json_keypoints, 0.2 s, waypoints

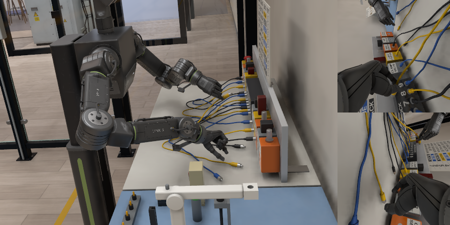R 479 -270 53, 62 -18 -77, 31 95 3, 19, tips 12 17 105, 12 61 105, 6 37 63, -8 34 56, -18 33 50. L 476 70 136, 69 30 -66, -43 90 -3, 0, tips 11 -33 105, 13 -48 106, 6 -37 54, -8 -36 49, -18 -34 44. Base. Camera 490 -1490 721, -14 92 -38, 99 11 -10
{"right": {"points": [404.8, -248.7, 144.9, 472.7, -288.5, 52.1, 484.8, -251.4, 53.3], "thumb": [12.2, 17.4, 104.5], "index": [12.5, 61.3, 105.2], "middle": [5.6, 36.8, 62.5], "ring": [-8.1, 33.8, 55.5], "little": [-18.1, 32.9, 49.8]}, "left": {"points": [393.9, 33.1, 215.4, 472.1, 78.8, 135.9, 480.7, 60.7, 136.5], "thumb": [11.4, -32.5, 104.5], "index": [13.3, -47.7, 105.9], "middle": [5.7, -37.0, 54.2], "ring": [-8.5, -35.8, 49.0], "little": [-18.4, -34.1, 44.1]}, "base": [0.0, 0.0, 0.000]}

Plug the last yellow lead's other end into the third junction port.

{"right": {"points": [415.7, -234.6, 144.6, 484.9, -271.9, 51.9, 495.7, -235.4, 53.1], "thumb": [12.5, 18.0, 105.1], "index": [12.2, 61.4, 104.9], "middle": [5.5, 36.8, 62.6], "ring": [-8.2, 34.1, 54.6], "little": [-18.0, 33.0, 49.8]}, "left": {"points": [393.6, 33.8, 215.3, 472.1, 79.1, 135.9, 480.6, 61.0, 136.5], "thumb": [12.8, -41.0, 101.7], "index": [14.3, -39.3, 103.0], "middle": [5.7, -37.5, 53.8], "ring": [-8.5, -35.8, 49.1], "little": [-17.7, -34.9, 43.4]}, "base": [0.1, -0.1, 0.000]}
